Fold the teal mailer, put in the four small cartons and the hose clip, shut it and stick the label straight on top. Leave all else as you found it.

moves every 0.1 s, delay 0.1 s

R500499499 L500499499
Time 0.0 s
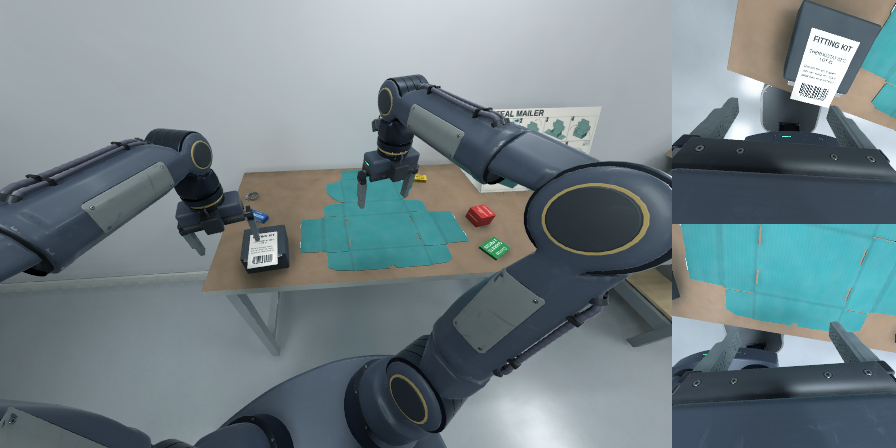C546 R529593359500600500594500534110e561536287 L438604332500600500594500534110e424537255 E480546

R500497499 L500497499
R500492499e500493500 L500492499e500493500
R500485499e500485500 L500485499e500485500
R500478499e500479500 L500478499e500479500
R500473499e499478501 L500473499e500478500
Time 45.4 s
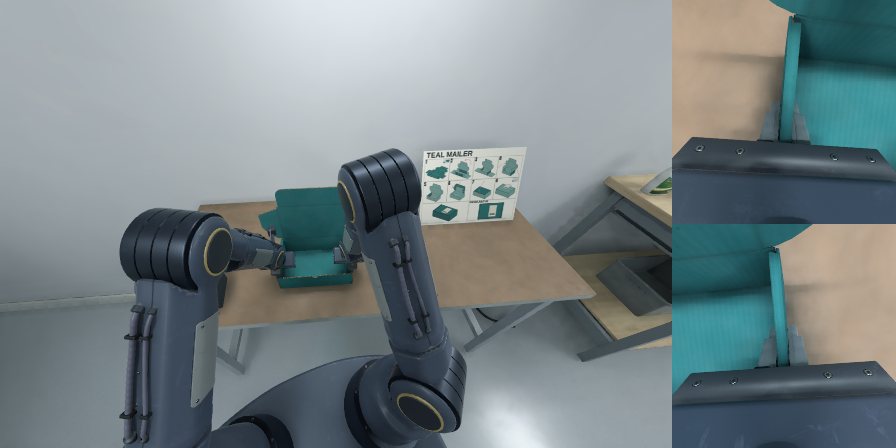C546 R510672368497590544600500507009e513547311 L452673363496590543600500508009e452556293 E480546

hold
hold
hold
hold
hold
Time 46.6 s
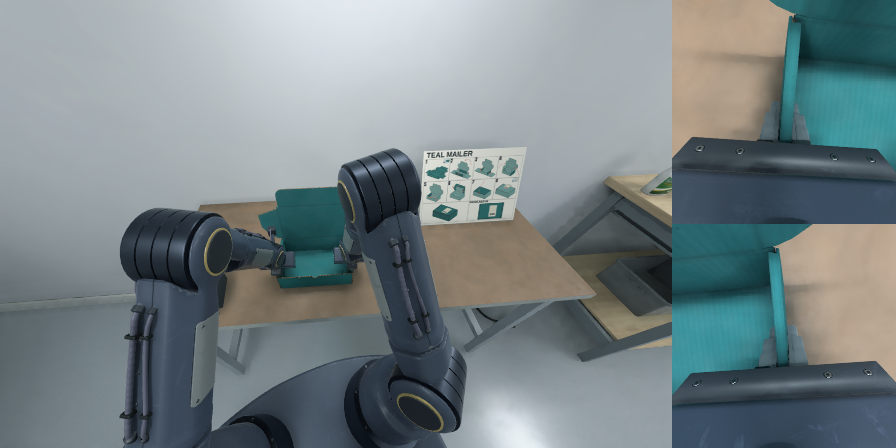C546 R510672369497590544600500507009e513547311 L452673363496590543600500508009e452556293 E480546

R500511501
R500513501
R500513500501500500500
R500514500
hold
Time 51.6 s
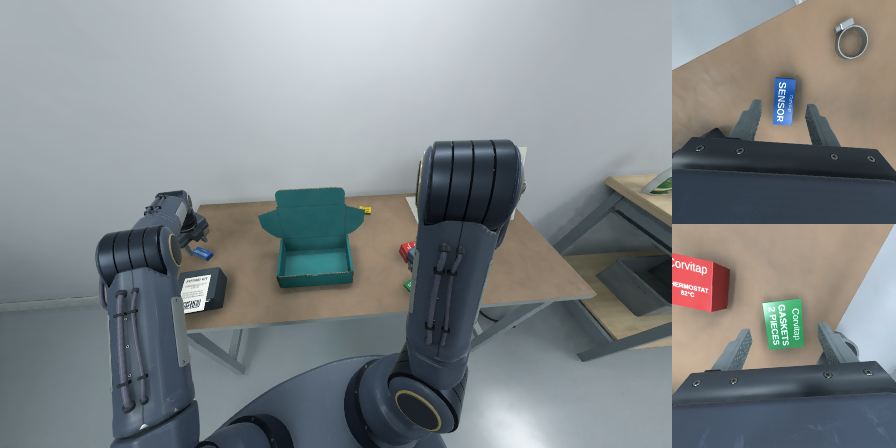C546 R568664344517598512555500416082e536540305 L374662375481598509541500591054e419577305 E480546

R500522500500499500489
R499517500
R500511500
R500505499
R500501499
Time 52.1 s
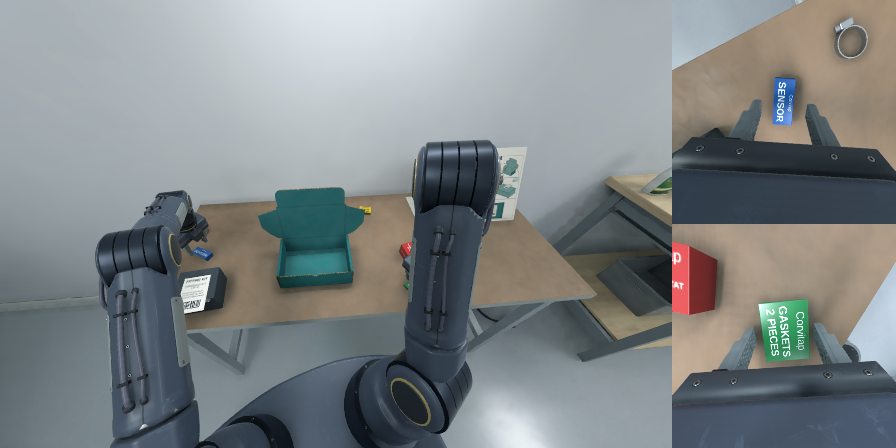C546 R568673344517598512556500417071e538544313 L374662375481598509541500591054e419577304 E480546

hold
R500499500500500500477
R500499499
hold
hold
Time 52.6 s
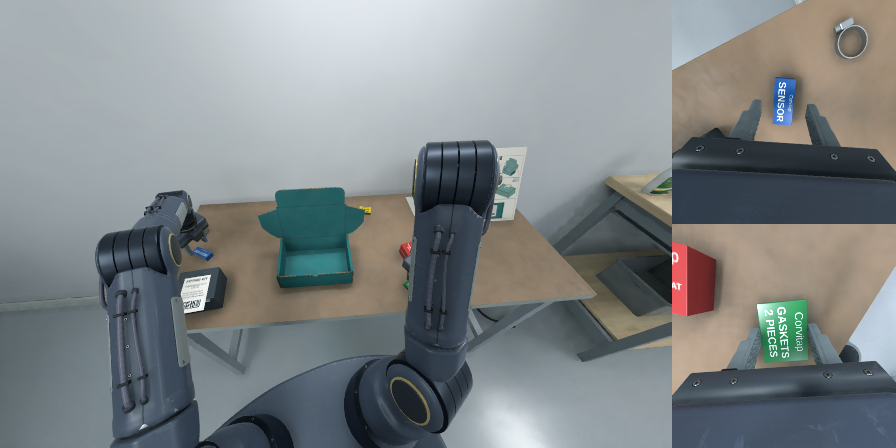C546 R568674344517598512556500417056e538544313 L374662375481598509541500591054e419577304 E480546

hold
hold
R497478500
R492457502500499500500
R477452507500493500500
R463463513500487500500
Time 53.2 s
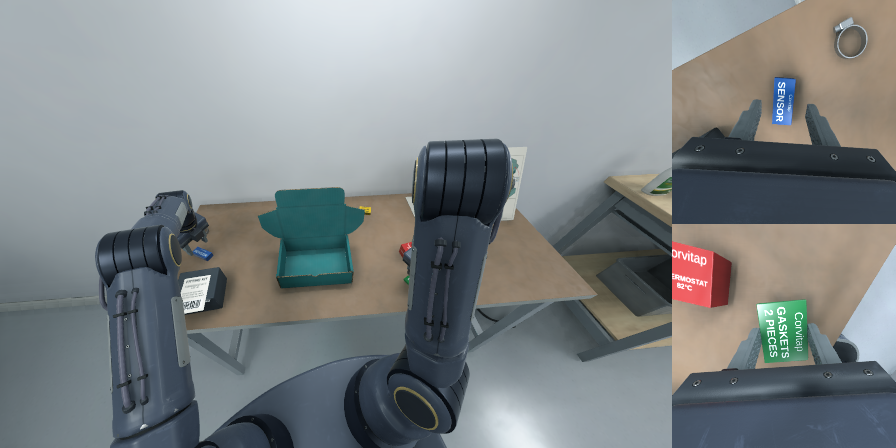C546 R564661345517598512559500419056e533538301 L374662375481598509541500591054e419577305 E480546

R453474517500483500500
R448481519500480500500
R448487519500479500500
R447490520500479500500
R447493519500479501500
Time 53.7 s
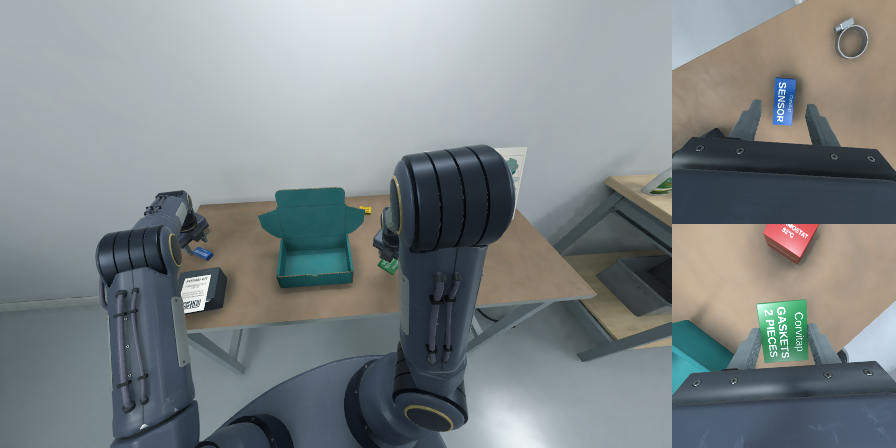C546 R539652355512598517582499443056e524536293 L374662375481598509541500591054e419577305 E480546

R445495520500479501500
R446497520501479501500
R446498520501479500500
R446500520500479500500
R447504520500479501500
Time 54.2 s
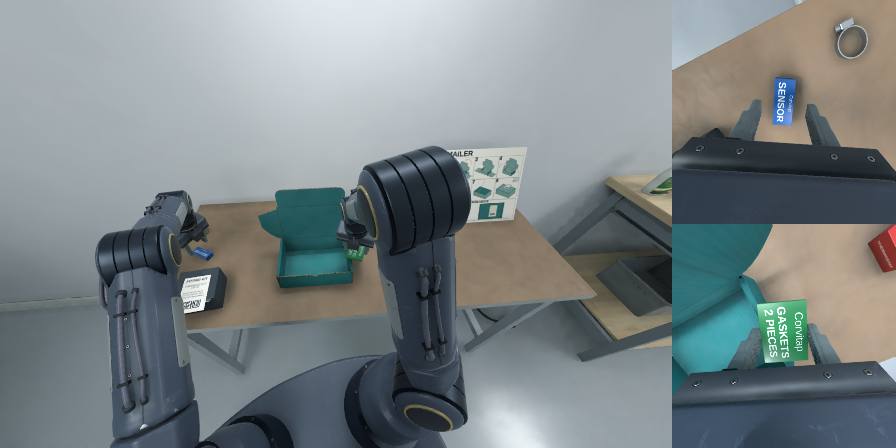C546 R514650365506598520596499474056e518539295 L374662375481598509541500591054e419577304 E480546

R451515518500479501500
R459527515501480501500
R475541509501485501500
R490548504500491501500
R499540500500496501500
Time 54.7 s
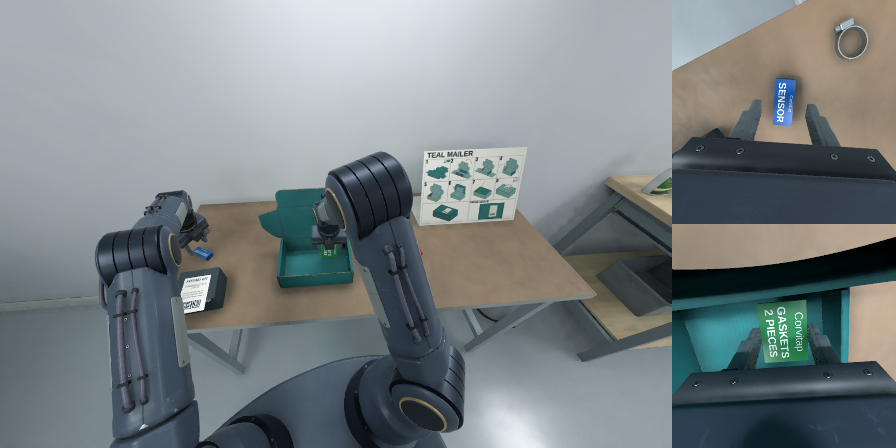C546 R493664372499598521600500506056e510547307 L374662375481598509541500591054e419577304 E480546

R501522499
R502508498
R502503499
hold
hold
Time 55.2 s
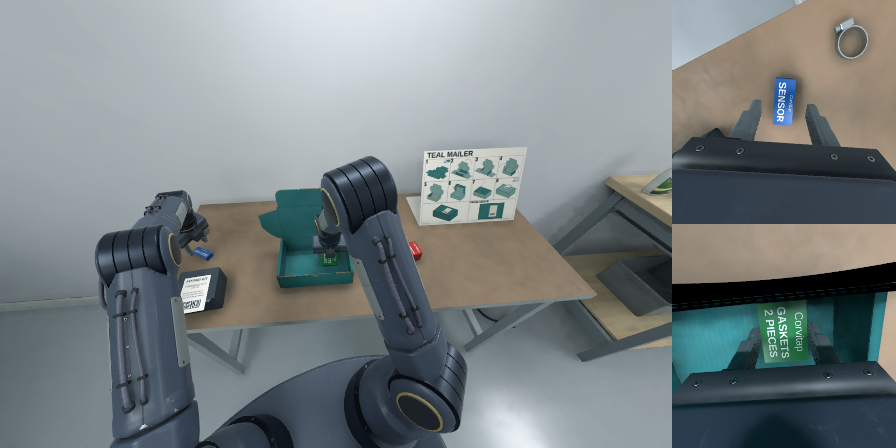C546 R493673372498598521600501508056e507553314 L374662375481598509541500591054e419577304 E480546

hold
hold
R500499499500500500510
hold
hold
R501499499
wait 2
R501487499 L501504499
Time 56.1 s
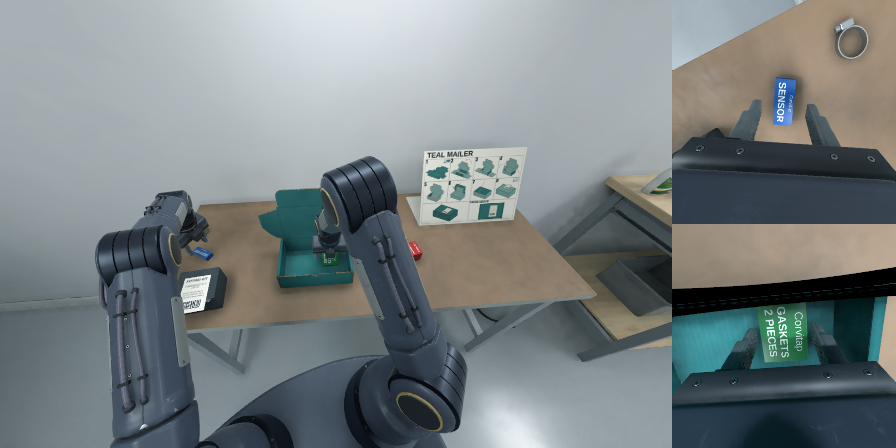C546 R493673372498598521600501508066e507552314 L374662375481598509541500591054e419577304 E480546

R500465499 L500512499500499499500
R505449499 L500519499
R515446499 L500521500
R530457499500500499515 L501519500500500500489
R545471499 L500514500
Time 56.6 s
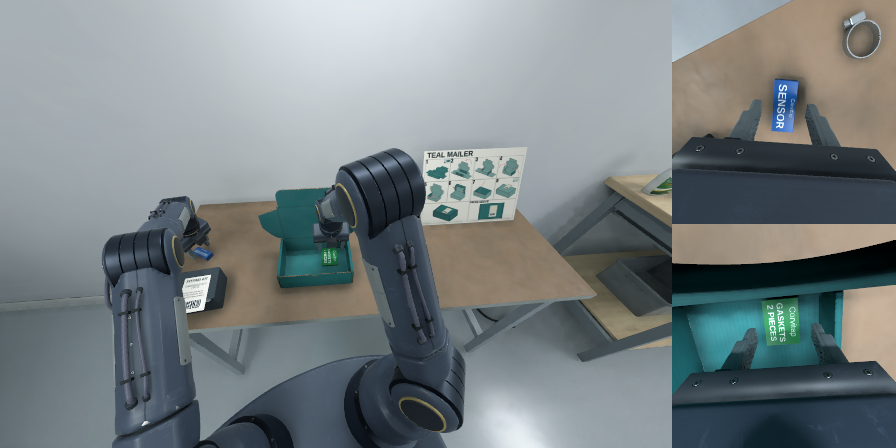C546 R497653372498598521600501508066e518542303 L374670375482598509540499592054e418582307 E480546

R554485499500498500500 L500508500500500501466
R558494501500496500500
R558499502500494500500e533497503 L501500499
R557503503500493500500
R557506503500493499500
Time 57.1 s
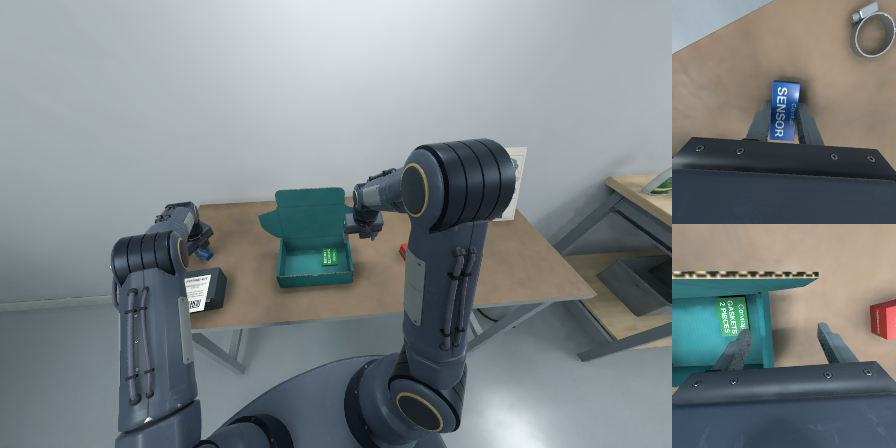C546 R521648373497598521599501513081e533539302 L374674376481598508540500592029e418583307 E480546

R558508503500493499500
R558509503500493500500 L503487497500502500500
R557509502500494500500 L508467495500505500500
R557509501501495500500 L519455490501510500500
R556510500 L534462482500515500500
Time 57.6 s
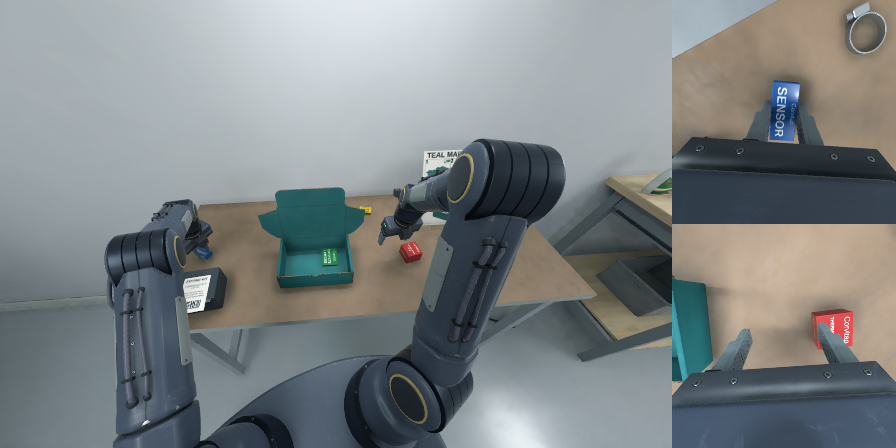C546 R551652375494598520597501525081e549541306 L375668375481598509543500590029e419579305 E480546

R544508501 L545473477500518500500
R523504500500500499500 L551479476499519500500
L552483477499519500500
L553486480499519499500
L556488485500519499500
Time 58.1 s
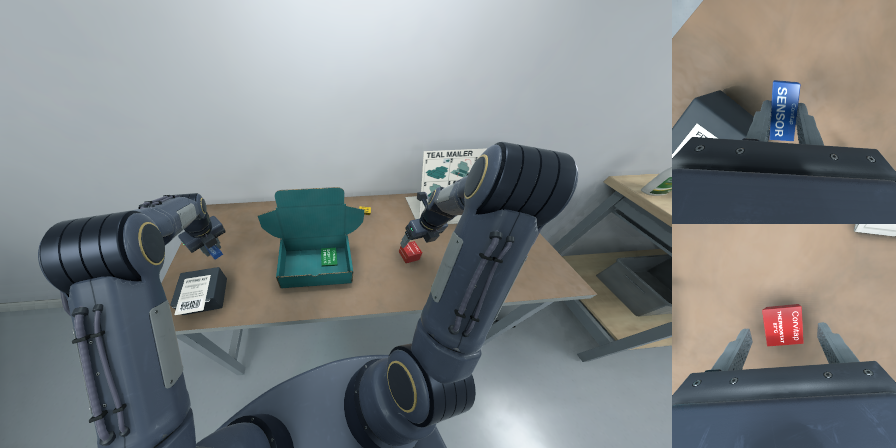C546 R568656375494598520596500527081e556544309 L397654365484598515568500573029e428557292 E480546

L557489489500519500500
L558491493500519500500
L558493497500519500500
L559494501500518499500
L560495503500519500500
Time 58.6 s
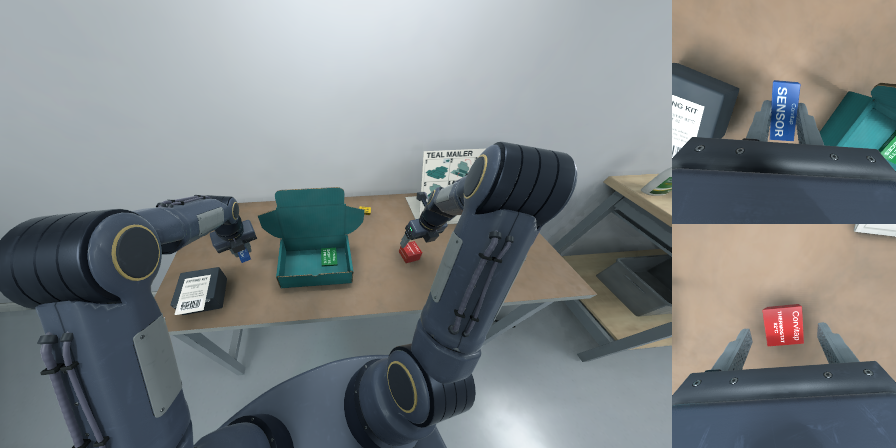C546 R568656375495598520596500527081e556544309 L429649360491598519590500543029e438548284 E480546

R500499499 L560496506500519500500
L558498508500519500500
L557499511500517499500
L558499513500513499500
L556500513500508500500
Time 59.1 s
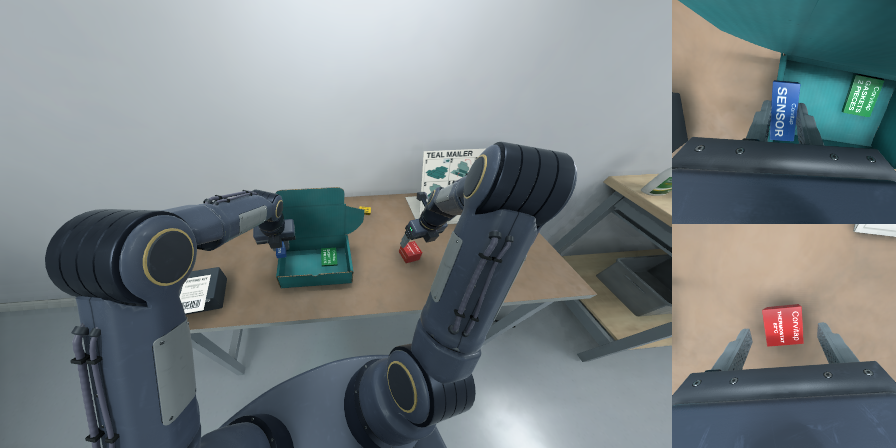C546 R568656375495598520596500527081e556544309 L457648364497598521599500514029e446550286 E480546

L556503513
L555510514
L550520513
L537533509
L520546505
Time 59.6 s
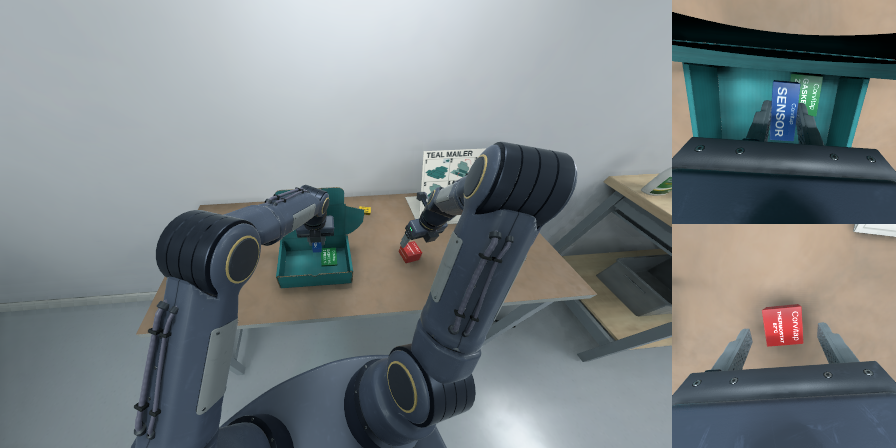C546 R568656375495598520596500527081e555544309 L485652372498598520600501507029e462559294 E480546

L506545501
L500532499
L499515499
hold
L499500499
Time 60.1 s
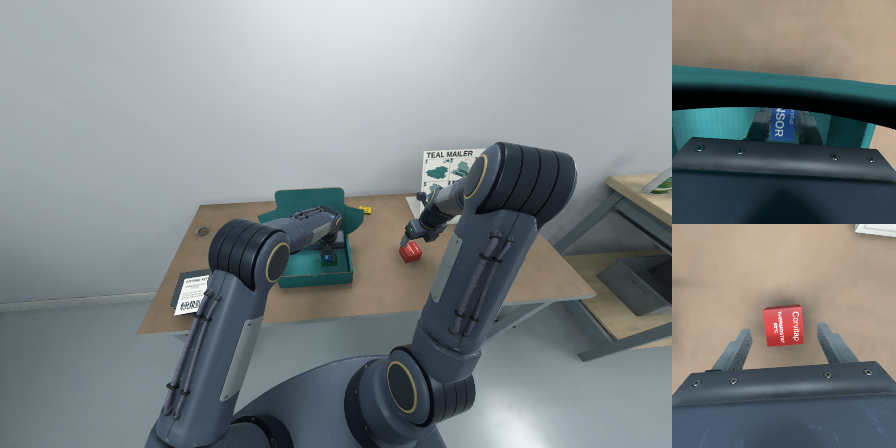C546 R568656375495598520596500527081e555544309 L491670373498598521600500508029e467569300 E480546

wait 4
L498499498
hold
hold
hold
L500499499500500500510
hold
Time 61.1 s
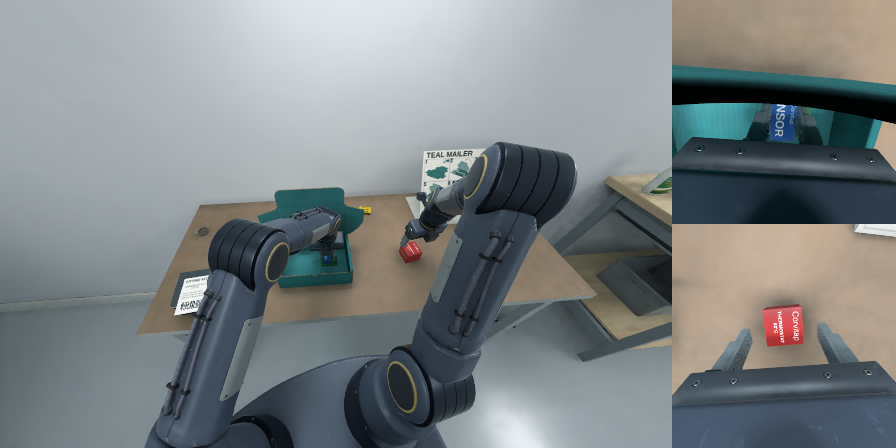C546 R568656375495598520596500527081e555544309 L490670373498598521600500508029e467569300 E480546

hold
hold
R499501499 L499495499501500500536
R499511499 L497476499
R499521498500499500500 L493457498
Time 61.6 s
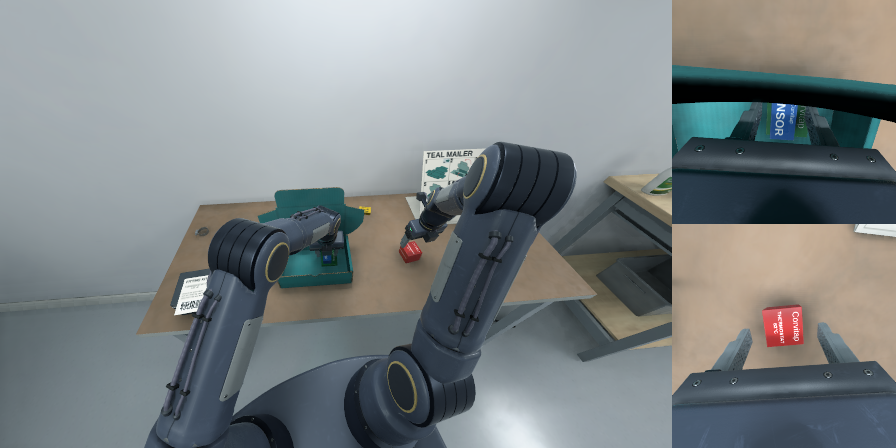C546 R568657375494598520596500527081e555544310 L490667373498598521600500508067e467567299 E480546

R499527498 L478455495502499500500
R498526498500499500489 L462465492503499500500
R498520498 L448478490504499500500
R499512499500500500466 L445487489504499500500
R499505499 L444493489504498501500
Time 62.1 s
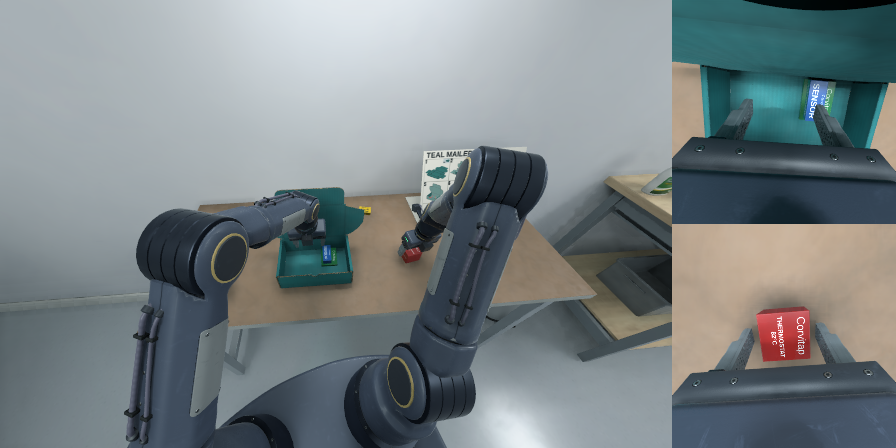C546 R567669375494598520596500528062e557549317 L471651370498596527600500509075e454553290 E480546

L443495491504498501500
L441497493504498501500
L442498496504499501500
L442500498504499501500
R499496499 L442501501504498500500
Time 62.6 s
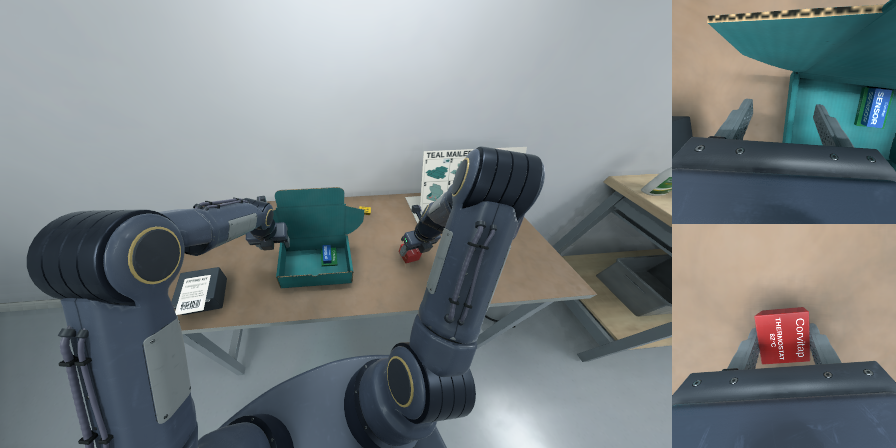C546 R568669375494598520596500528056e557550318 L445650368496594533599500511075e441549285 E480546

R496478499 L442502504504498500500
R491460498501501500500 L443503506504498501500
R477457497501502500500 L444504509504499501500
R462465495500503500500 L443505513505499501500
R451477495499503500500e476488484 L445507517504498500500
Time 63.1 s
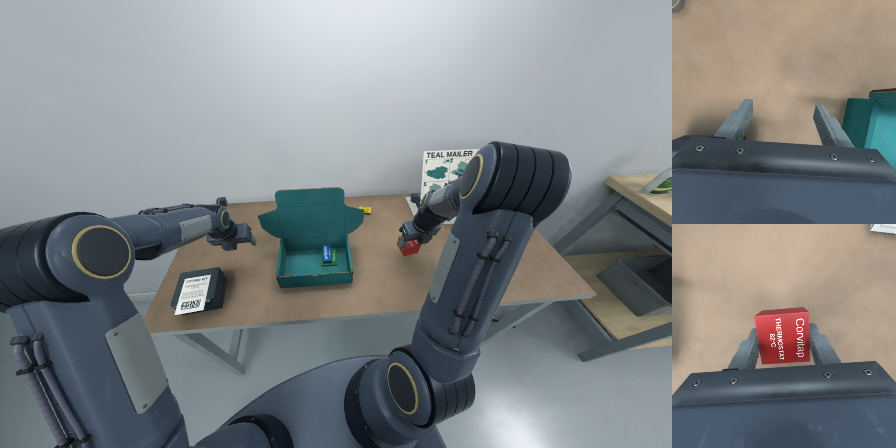C546 R561656375494598521596500527056e554544309 L416652371494592539599500514075e425551285 E480546

R447482495500503500500 L446507521504498500500
R446487494500503500500 L448507524504498501500
R447489494500503500500 L450507526505499501500
R446491493500503500500 L452507530505499501500
R445492494500503500500 L452508532505498501500
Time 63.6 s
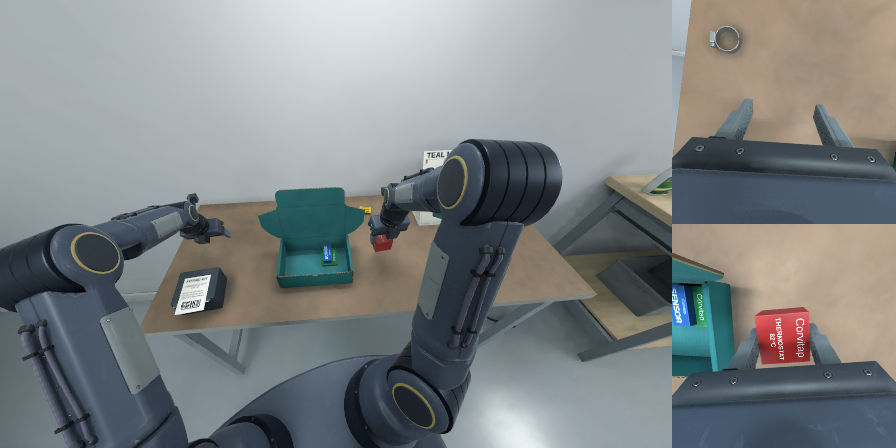C546 R535648372496598520598500521056e543539302 L389656383493589545599500516075e411562290 E480546

R446494495500503501500 L455508532505498501500
R449495497500502501500 L457508532504499501500
R457497497500502500500 L464507527503499500500
R464498498500502500500 L471506522
R471498499 L476503518
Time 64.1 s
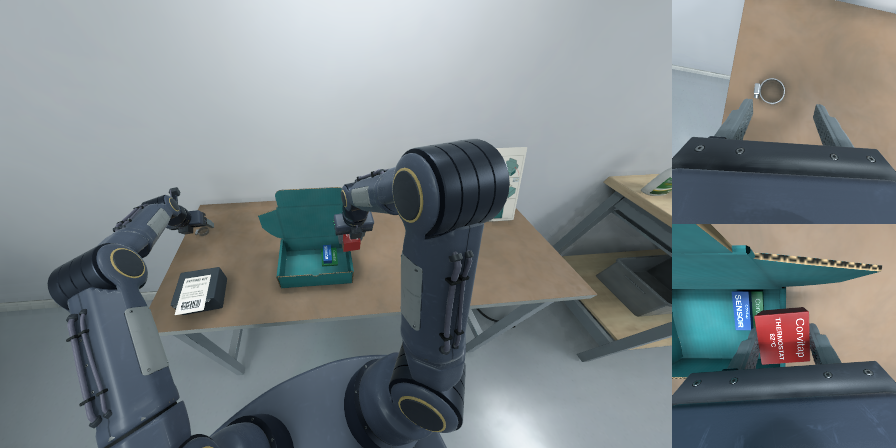C546 R510646370497598520599499516056e529538300 L367661399491586550598499519075e401584299 E480546

R469498500500502501500 L481502514
R459499501 L490502507
R449501501500503500500e461511502
R446504502500503500500e458515502
R449510502501503500500e460518505
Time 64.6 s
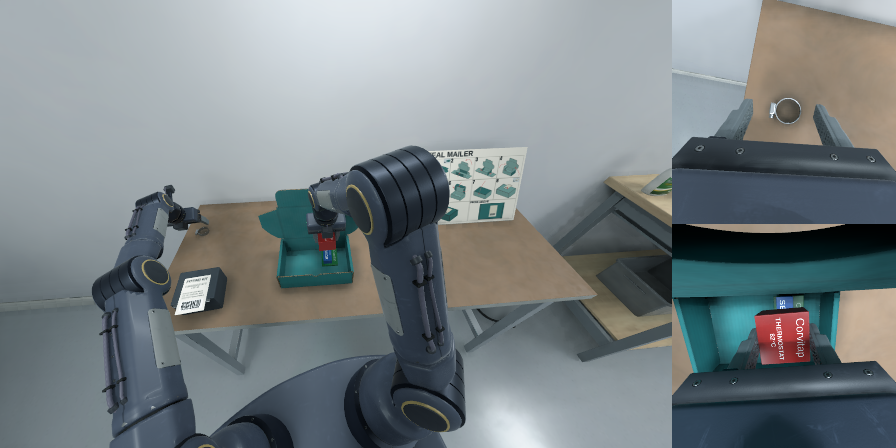C546 R489646371498598520599500512056e516541300 L360662404491586550598499519075e400601304 E480546

R454520502500503501500e462521509
R465531501e466523513
R480544500500501501500e473525517
R494545500e481523518
R501532500e489516514
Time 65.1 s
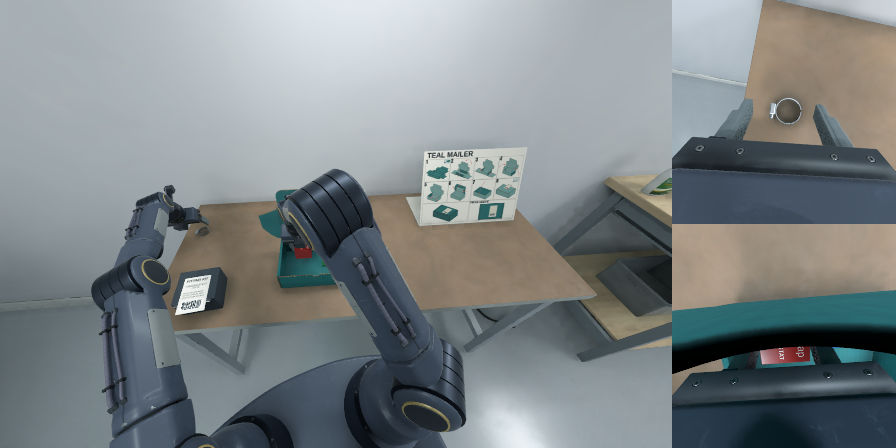C546 R470664372498598520600500508056e496554306 L361662404491586551598499519075e401601304 E480546

R502517500e495509509
R501506499e498505505
Re499503502
R502499499
hold
hold
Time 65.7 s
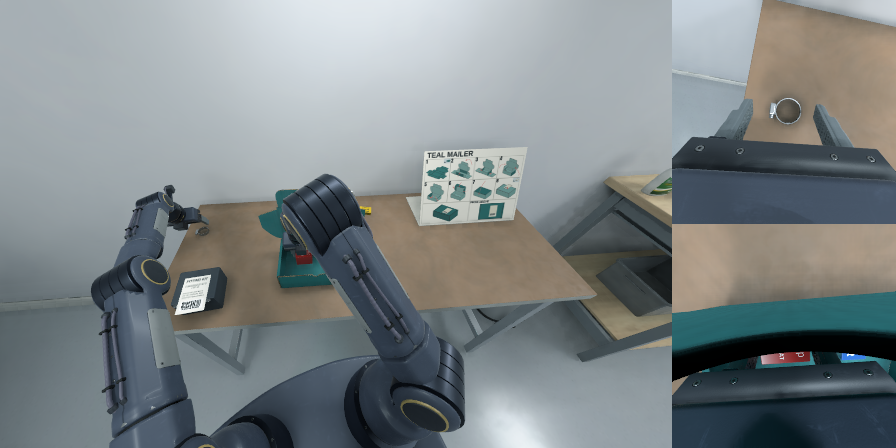C546 R471669372498598521600500509056e495556308 L361662404491586551598499519075e401601304 E480546

hold
L503499498
hold
L503498499
hold
hold
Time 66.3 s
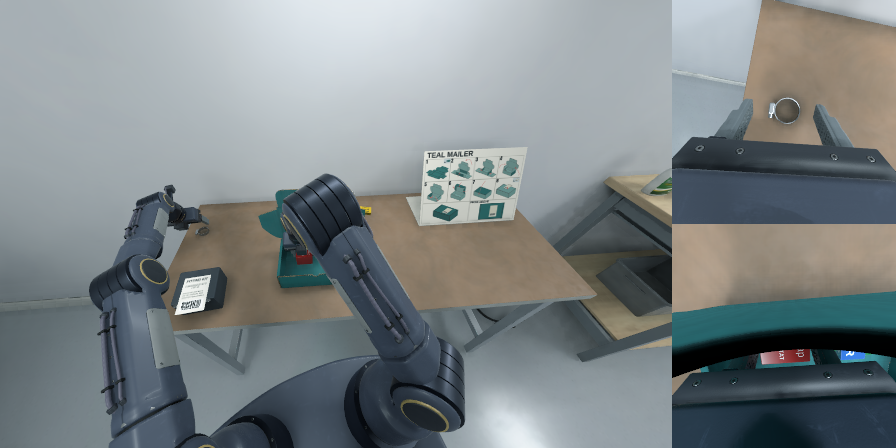C546 R471668372498598521600500509056e495556308 L361662404491586551598499519075e401600304 E480546

R502499500500500500510
R502500500
hold
hold
hold
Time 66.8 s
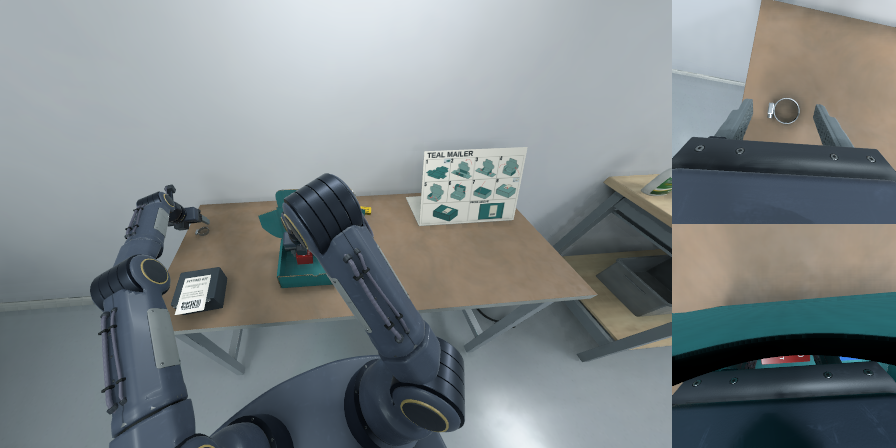C546 R471669372498598520600500509064e495556308 L361662404491586551598499519075e401600304 E480546

hold
hold
R501484499 L502504499500502501500
R501462499 L503513500500504501500
R506447498 L503519500500504500500
R516445497500500500512 L503521500500503500488
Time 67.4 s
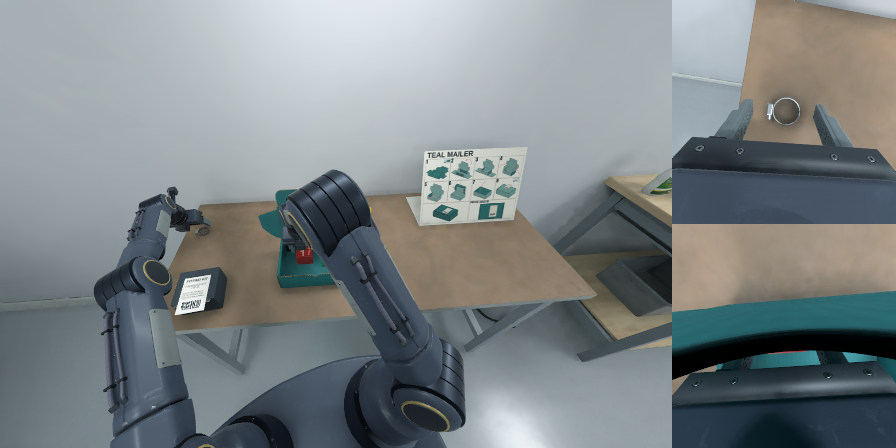C546 R472656372498598521600500509066e500550304 L362667405492586551599500515075e401604305 E480546

R527450497500501500500 L502518500
R537454497500502500500 L502514499501500500465
R543460495500502499500 L501506499
R547462495500503499500
R548466495
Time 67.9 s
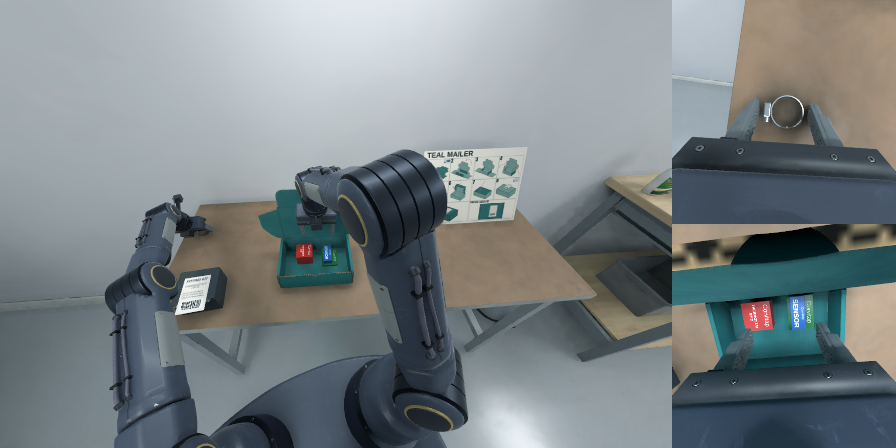C546 R487635371498598521600500507078e514540296 L361673405493585551599500514053e400608305 E480546

R551468496500503500500
R551470500500503500500
R552470505500503500500
R550474514500503499500 L504486497
R547479524 L508465495
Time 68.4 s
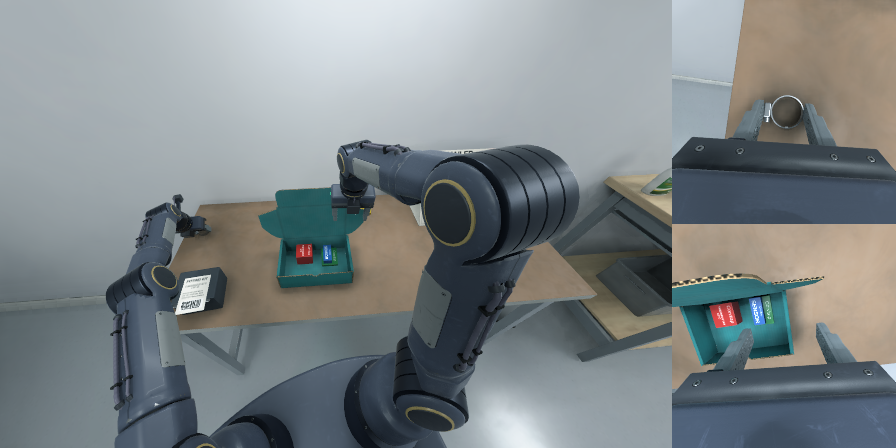C546 R515618372499598521600500501078e537534289 L362672405493586551599500514049e400606305 E480546

R538487533500502499500 L516456490500501500500
R528495538500502500500 L527465483
R518502540500502500500 L535478479499501500500
R515507546500503500500 L540482475
R513512550501503500500 L546485472499501500500
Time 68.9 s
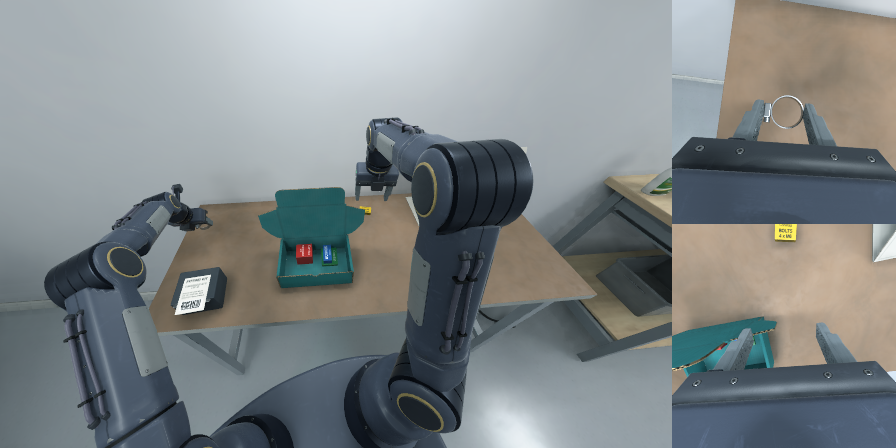C546 R528616390501598520600500498078e534538300 L373656398493585552599500513049e402583299 E480546

R510519552501502500500 L550488470
R508523551501502500500 L550490471
R505530550501503500500 L551491471500501500500
R503534547501503500500 L551493471500502500500
R500538543501503500500 L551494471
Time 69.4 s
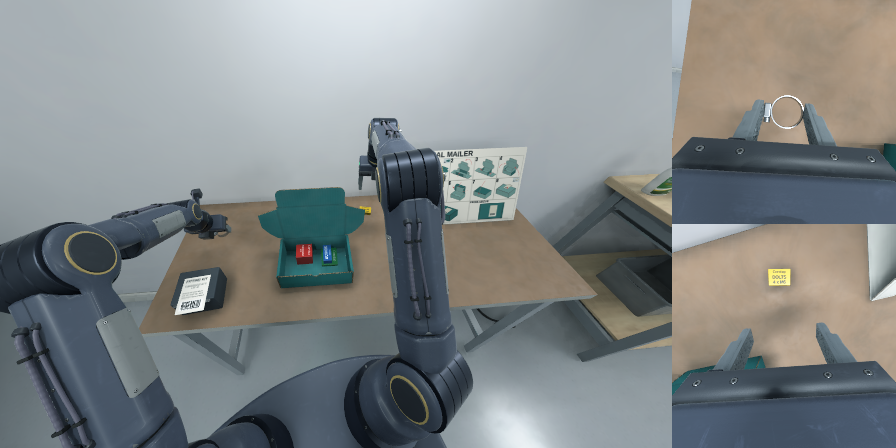C546 R532628416502598520600500493078e528554324 L399651384493585552599500512049e412560288 E480546

R499540540 L551495472499501499500
R499544535501502500500 L552496473
R499548529501503500500 L552497475499501500500
R498553518501503500500 L554498476
R499551508502502500500e494530512 L553498478500501500500
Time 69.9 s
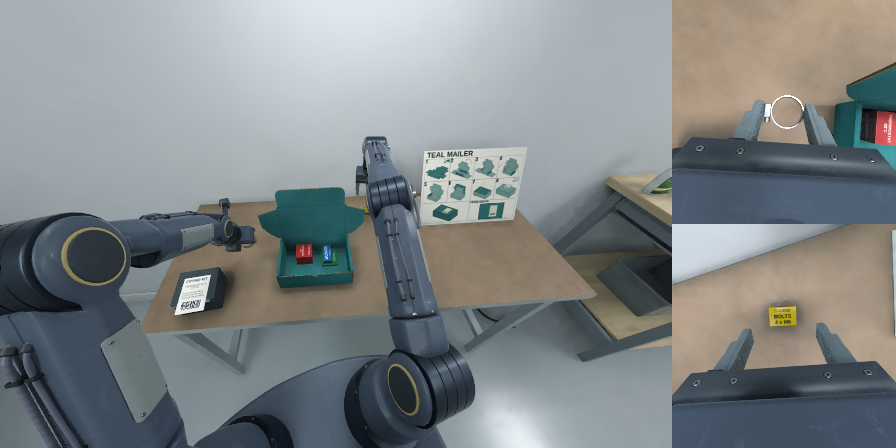C546 R532650435503598520599499489078e528580344 L425649370495586551600500510049e428548281 E480546

R499534501 L555499479
R498513499501501500500 L555501480500501500500
L556504481
L554507482500501500500
L549517484500502500500
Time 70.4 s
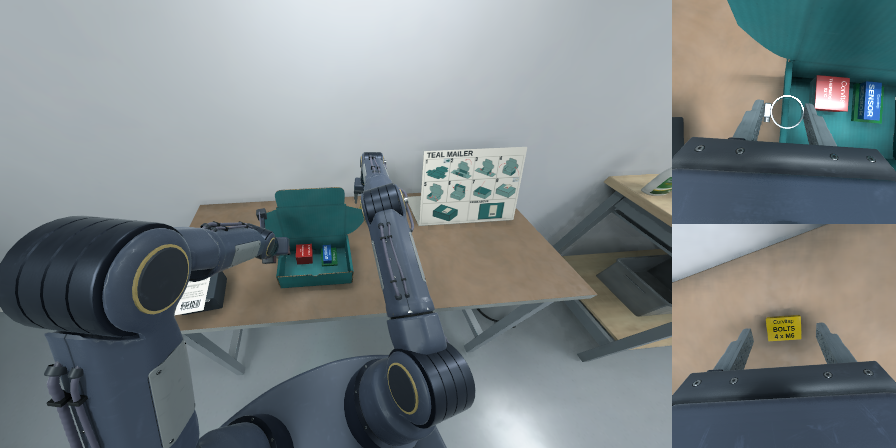C546 R532662436503598521599500487078e526588347 L456650360496586552600500508049e455543275 E480546

L543528486
L527542490
L512548495
L502539498
L499523498
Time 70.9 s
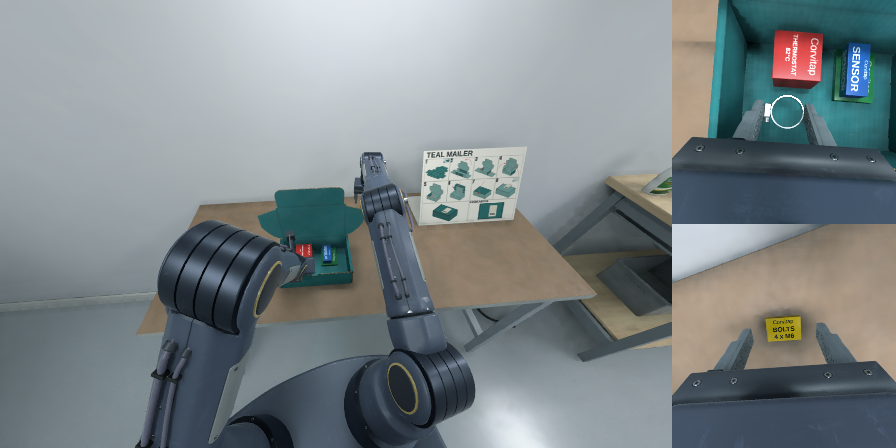C546 R532662436503598521599500487078e526588347 L468668356496586551600500507049e471551281 E480546

R500498498 L499508498
hold
hold
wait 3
R499498498
R498498498
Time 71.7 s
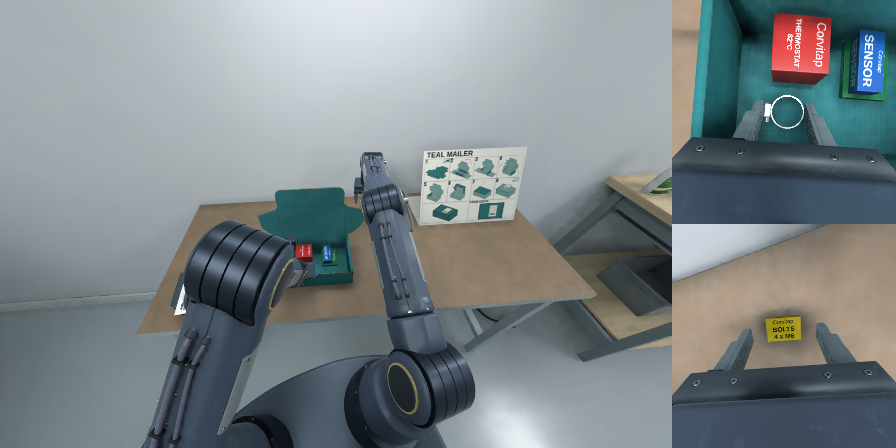C546 R532662436503598521599500487078e526587347 L468672356496586552600500507049e473555284 E480546

hold
R499499498
hold
hold
L499500499500500500510
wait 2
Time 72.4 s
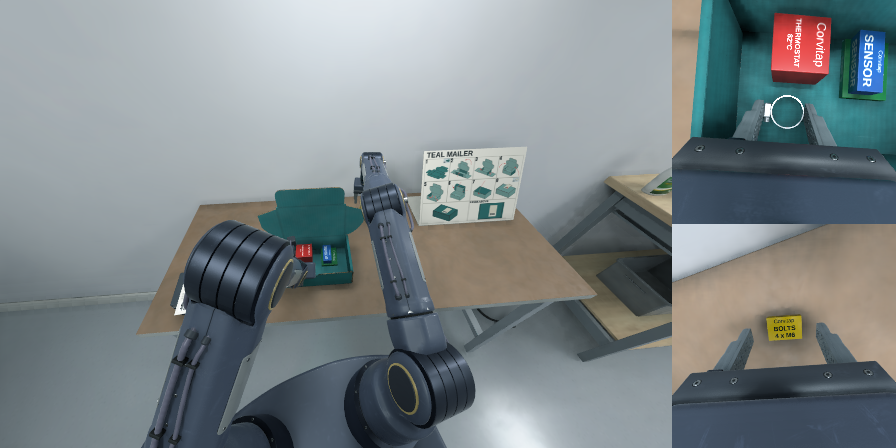C546 R532662436503598521599500487078e526587347 L468672356496586552600500507049e473555284 E480546

hold
hold
L500499499
R499503498 L500486499500501500472
R499512497500501500500 L499464499499504501500
R499519497500502500500 L494448500497510501500
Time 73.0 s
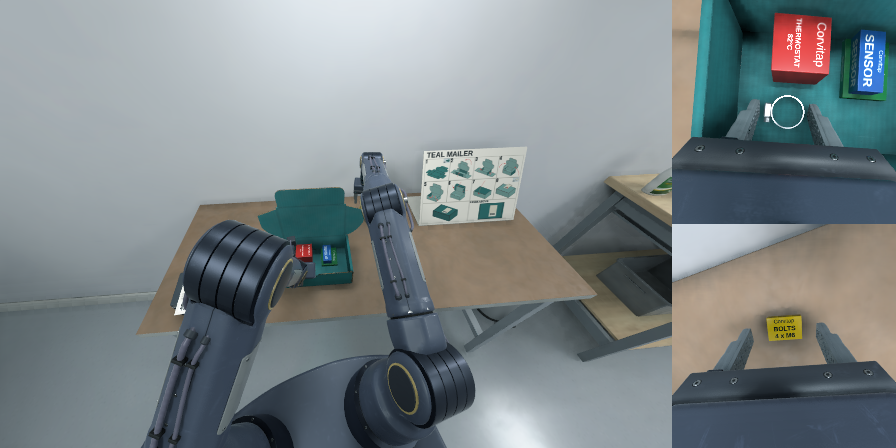C546 R532663436503598521599500487078e526588347 L468669356497586551600500506059e469551281 E480546

R499521497 L484447503495516502500
R499519498500500500488 L471452507493520503500
R499515497500500500500 L461456510493523503500e421492492
R499508498500500500465 L456460510493524503500e431500493
L456462510493524503500
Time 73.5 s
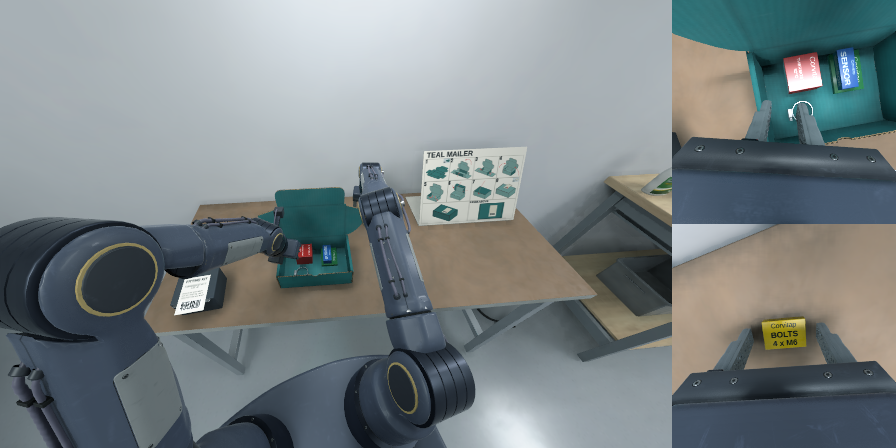C546 R532673435503598520599500485073e525591348 L459646359506590543598504478031e440542275 E480546

L457463510493523503500
L456463510493523503500
L456464509493523503500
L455464510493523504500
R501487498 L455464510493523504500
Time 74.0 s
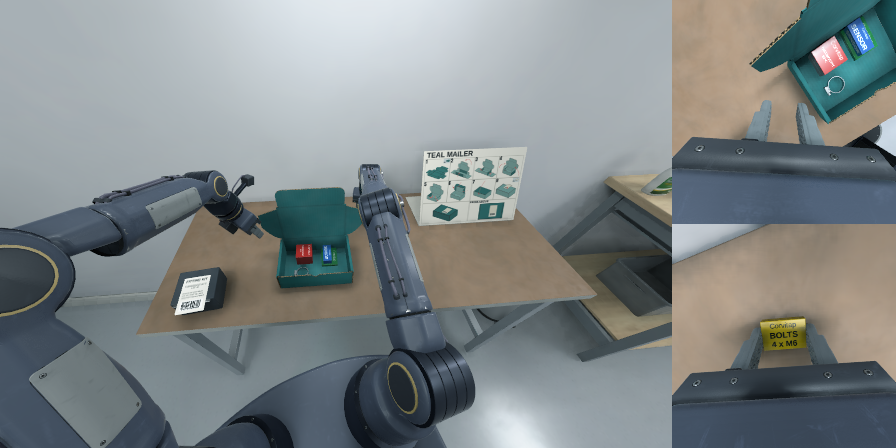C546 R531674435503598520599500485051e526592348 L434625365516595525578503437031e417548275 E480546

R501465496 L456464509493523504500
R503449488 L465471506495518503500
R507448475 L482485502497510501500
R511454464
R513459459500500500500
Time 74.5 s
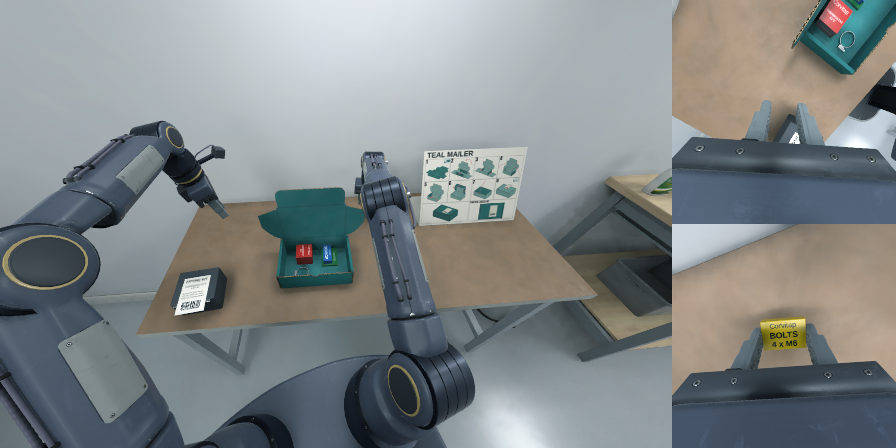C546 R533657430503598521599500485051e526578342 L417612368518598512557500418031e414554282 E480546

R513463455500498500500
R513466453500497500500e506456462
R510470451499496500500
R507473448499496500500
R501480445499496500500
